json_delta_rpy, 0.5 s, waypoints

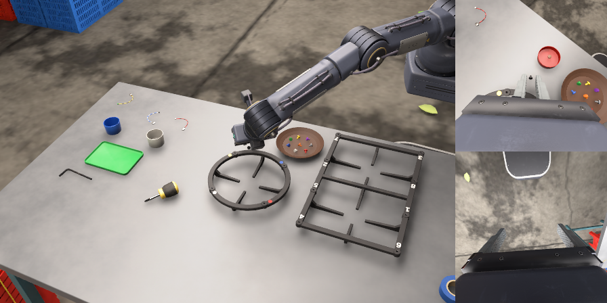R 446 7 319, 0 0 -100, 0 100 0, 110. L 463 662 46, 42 -45 -79, -74 -67 0, 18. Camera -29 1546 910, 40 -63 -67, -87 -49 -7

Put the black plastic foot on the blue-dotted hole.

{"right": {"position": {"x": -0.1, "y": -0.4, "z": 0.1}, "rotation": {"roll": 0.0, "pitch": -0.1, "yaw": 0.0}}, "left": {"position": {"x": 7.4, "y": -7.3, "z": -28.3}, "rotation": {"roll": 0.1, "pitch": 0.0, "yaw": 0.1}}}
